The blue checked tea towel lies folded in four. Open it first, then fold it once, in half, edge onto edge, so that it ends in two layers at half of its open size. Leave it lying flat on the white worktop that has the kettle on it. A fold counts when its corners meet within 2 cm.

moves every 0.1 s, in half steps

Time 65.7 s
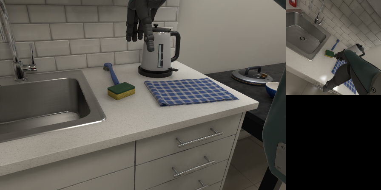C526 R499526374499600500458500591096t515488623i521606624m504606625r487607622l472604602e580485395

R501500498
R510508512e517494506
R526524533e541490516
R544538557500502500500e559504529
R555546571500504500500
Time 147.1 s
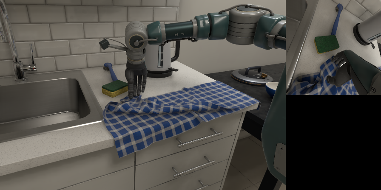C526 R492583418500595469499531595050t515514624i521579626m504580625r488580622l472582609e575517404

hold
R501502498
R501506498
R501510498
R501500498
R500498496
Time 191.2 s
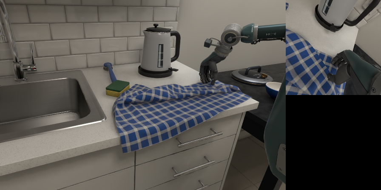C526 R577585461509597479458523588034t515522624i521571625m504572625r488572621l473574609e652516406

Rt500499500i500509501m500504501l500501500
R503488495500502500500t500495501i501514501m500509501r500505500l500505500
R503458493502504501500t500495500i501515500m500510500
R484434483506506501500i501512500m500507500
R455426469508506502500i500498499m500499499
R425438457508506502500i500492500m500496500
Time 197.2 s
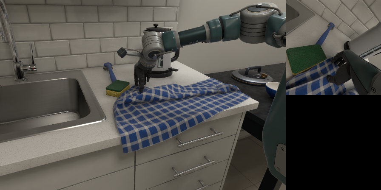C526 R500586444499600503477497597045t515517625i521577626m504577625r488577622l473579609e586516409

R499506497500500500500
R500504496498500499500t499499500
hold
Rt500498500
hold
Ri499500500
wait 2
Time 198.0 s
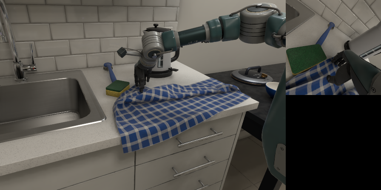C526 R500586444499600502477498597046t515517625i521577626m504577625r488577622l473579609e586516409

hold
R499504497t500505500i500495500m500495500r500495500l500494500
hold
Ri500494500m500495500r500495500l500494500
Rt500505500i500494500m500495500r500495500l500495500
Rt500505500i500494500m500495500r500495500l500495500
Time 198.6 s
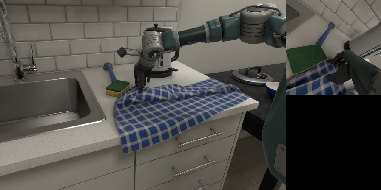C526 R500586444499600502477498597034t515521625i521570626m504570625r488570622l473571609e586516408

Rt500505500i500494500m500495500r500495500l500495500
R501506498t500506500i500494500m500495500r500495500l500495500
Rt500506500i500494500m500495500r500495500l500495500
Rt500506500i500494500m500495500r500495500l500495500
R500504496t500507500i500494500m500495500r500495500l500495500
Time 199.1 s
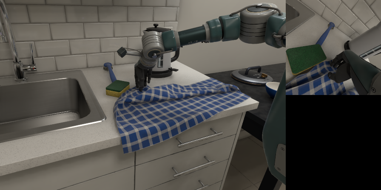C526 R500586444499600502477498597020t515527625i521561626m504563625r488563622l472563609e586516409

Rt500507500i500494500m500495500r500495500l500496500
Rt500507500i500493500m500495500r500495500l500495500
Rt501507500i500493500m500495500r500495500l500495500
Rt501508499i500493499m500495500r500495500l500495500
Rt500508499i500492498m500495500r500495500l500495500
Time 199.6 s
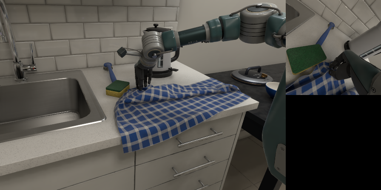C526 R500586443499600502477498597002t515536625i521552626m504555626r488555622l472556609e586516408

Rt500507499m500495500r500495500l500495500
R501504498t500506500m500495500r500495500l500495500
Rt500506500m500495500r500495500l500495500
Rt500507499m500495499r500496500
Rt500507499i500499500m500499500
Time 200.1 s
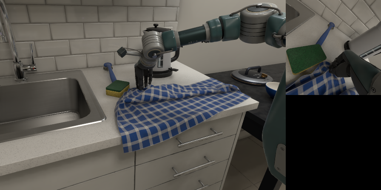C526 R500586444499600502477498597000t515540626i521550625m504549626r487548622l472549609e586516409

Rt501511496i500495498m500498498
Rt501516494i499491497m500496498
Rt502520491i499489495m501494497
Rm501495498
Rt503518493
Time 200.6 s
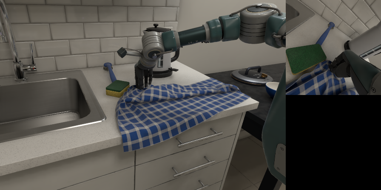C526 R500586444499600502477498597000t514545624i522550625m504547625r488547622l472549609e586516409

hold
Ri497489496
hold
hold
hold
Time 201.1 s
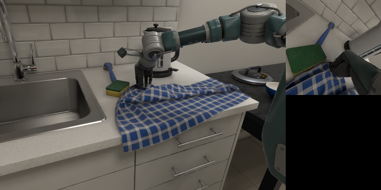C526 R500586444499600502477498597000t514545624i521551626m504547625r488547622l472549609e586516409

hold
R500482496
R500464496t503512496i500491497m500499499r500502500l500502500
R503452490t502502499i500499499m500504500r500506500l499505500
R506458483t501494500i500507501m500509501r500508500l502506500
R507466477498500499500t501493500i500505499m500508500r500508500l501506500
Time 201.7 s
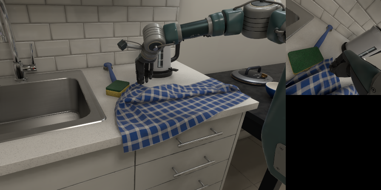C526 R500579442499600502477498597000t514543624i521552626m504551625r488552622l472553609e588512408

R508476475l500506500
R504486482i500503499r500502500l499504500
hold
hold
hold
hold
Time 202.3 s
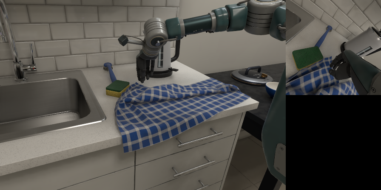C526 R501576439499600501477499597004t515538624i521557626m504556625r488557622l472558609e589510408

Rt500497500i500502500m500503500r500503500l500503500
Rt500491500i500508500m500508500r500508500l500508500
Rt500486500i500513500m500513500r500509500l500513500
Rt500483500i500517500m500516500r500513500l500513501
Rt500482500i500518500m500517501r500515500l500516500
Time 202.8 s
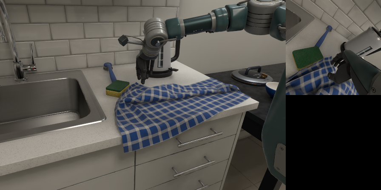C526 R501576439499600501477499597035t515522624i521572626m504572625r488569622l472573610e589510408

Rt500487500m500513501r500512500l501511500
Rm500508500r500511500l501509499
hold
Ri500501500l500503500
hold
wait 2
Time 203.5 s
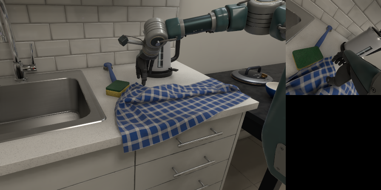C526 R501576439499600501477499597055t515512624i521582626m504582625r487582622l473585609e589510408

R498520499500492500500
R496540503502484501500
R497550505502482501500
R496540505502486501500
R497524501502492501500
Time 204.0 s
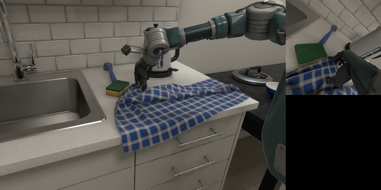C526 R501584441499600501467498594055t515512624i521582626m504582625r487582622l473585609e590514410

hold
hold
hold
hold
R499502497
R499506497
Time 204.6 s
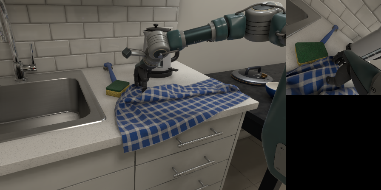C526 R501586441499600502466498594055t515512624i521582626m504582625r487583622l473585609e591515410

R499510497
R499512497
R499512497
R499500497
hold
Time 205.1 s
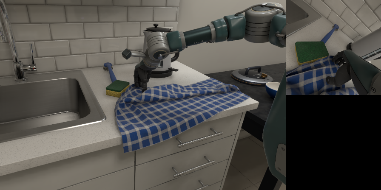C526 R501586441499600502466498594055t515512624i521582626m504582625r487583622l473585609e590516410

hold
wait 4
R500504496
R500506496
hold
R499508497
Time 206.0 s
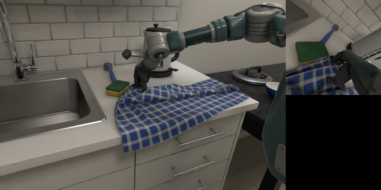C526 R501586441499600502466498594055t515512624i521582626m504582625r487583622l473585609e590516410

hold
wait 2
R499508497500500500500
R499508497498500499500
Rm500500501
Rt500499500
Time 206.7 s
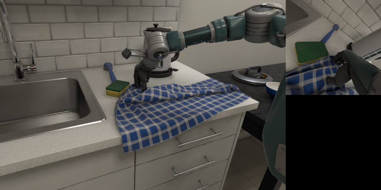C526 R501587441499600501466499594055t515512624i521581625m504582625r487583622l473585609e590516410

Rm500500501
hold
Rt501500500
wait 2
Rt500505500i500495500m500495500r500495500l500496500
hold
Ri500495500r500495500l500496500
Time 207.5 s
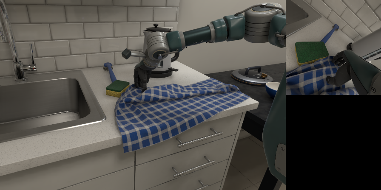C526 R501587441499600501466498594049t515514624i521578626m504578625r487578622l473581609e590516410

Rt500505500i500495500m500495500r500495500l500496500
Ri500495500r500495500l500496500
Rt500504500i500495500m500496500r500495500l500496500
R502510496t500504500i500494500m500496500r500495500l500496500
Rt500505500i500494500m500496500r500494500l500496500
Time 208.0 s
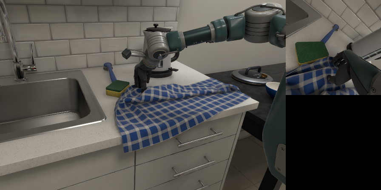C526 R501586441499600501466499594040t515517624i521572626m504572625r488571622l473575609e590516410

Ri500494500m500496500r500495500l500496500
Rt500505500i500494500m500496501r500494500l500496500
R499508497t500505500i500494500m500496501r500494500l500495500
Rt500505500i500494500m500496500r500494500l500495500
R500510496t500505500i500494500m500495500r500494500l500495500
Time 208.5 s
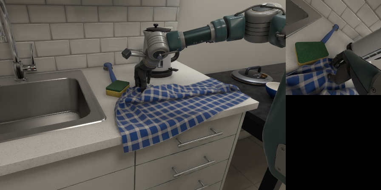C526 R501586441499600501466499594027t515522624i521564626m504566625r488562622l473568609e590516410

Rt500506500i500494500m500495500r500494500l500495500
Ri500494500m500495500r500494500l500495500
R501508498t501506500i500494500m500495500r500494500l500495500
Rt501506500i500494500m500495500r500494500l500495500
Rt500507500i500494500m500495500r500494500l500494500
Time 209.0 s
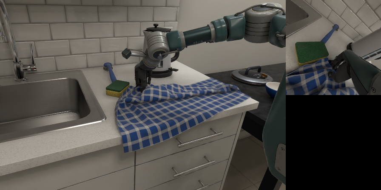C526 R501586441499600501466499594013t515529625i521555626m504558625r487553622l472560609e590516410

Rt500507499i500493499m500495500r500494499l500494500
Rt500507500i500493499m500495500r500495499l500494500
Rt500507499m500495500l500494500
Rt500501500i500496499m500495500l500494500
R501510498m500495500l500495500
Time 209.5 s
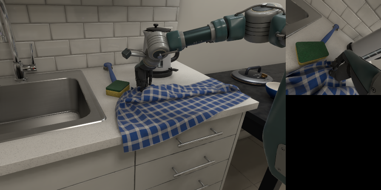C526 R501586441499600501466499594001t515533625i521549625m504550625r487547621l472551610e590516410

Rt501503499i500499499m500498500
Rt501510498i499497499
Rt502517495i499494497m500499498
Rt502522493i499492496m500497498
Ri499490496
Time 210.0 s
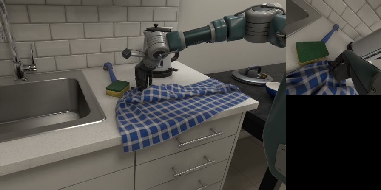C526 R501587440499600501465499594000t515536624i521550625m504550625r487547621l472549610e590516410

R500508500
hold
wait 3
R501508498503500499500
hold
hold
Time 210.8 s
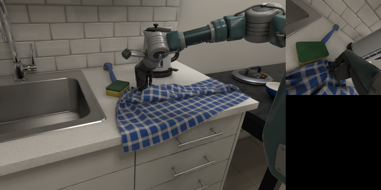C526 R501586440499600501465498594000t514536625i521549625m504549625r487547621l472549610e590516410

hold
R501510498502500501500
hold
R501508498
R501508498503500499500
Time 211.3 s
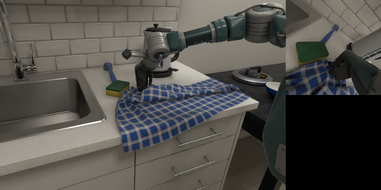C526 R501586440498600502465498594000t514536625i521549625m504549625r487547621l472549610e590516410

hold
R501510498504500500500
hold
R501508498504500502500
hold
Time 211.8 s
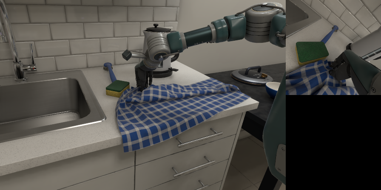C526 R501586440497600504465495594000t514536624i521549625m504549625r487547621l472549610e590516410

hold
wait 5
R500484491497500496500
R499460484494500495500
R497440474495498496500
R498438463
